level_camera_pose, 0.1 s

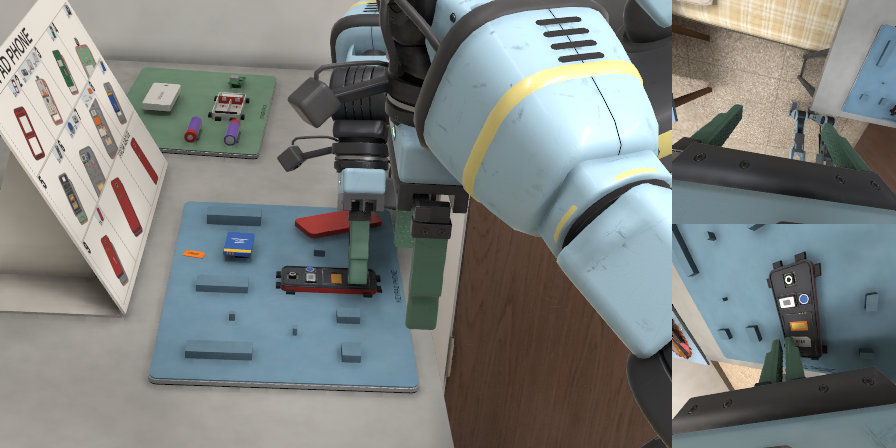R 65 634 1146, 2 90 -43, -3 43 90, 6. L 82 391 718, 0 100 0, -2 0 100, 110. Base. Camera 1467, 3 45 89, 100 -6 0
R516659536502590457497543590006 L521598430500600500498500600110 B500500500

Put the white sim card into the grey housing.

R516658537502591459497541591030
